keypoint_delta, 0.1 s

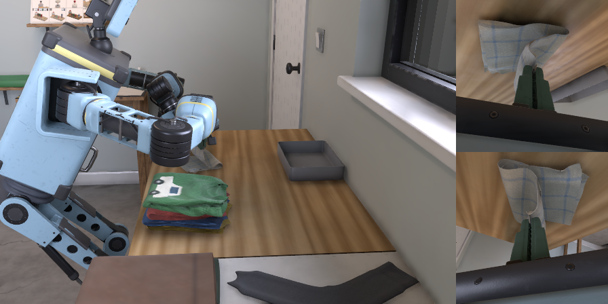R -91 517 1411, -4 81 58, -79 34 -52, 2. L -134 521 1484, 52 82 -24, 78 -34 52, 3. Base. Camera 602, 0 36 93, 100 0 0

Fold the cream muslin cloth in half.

R499501499496500499504497503 L499500499503499503496502498 B500500500
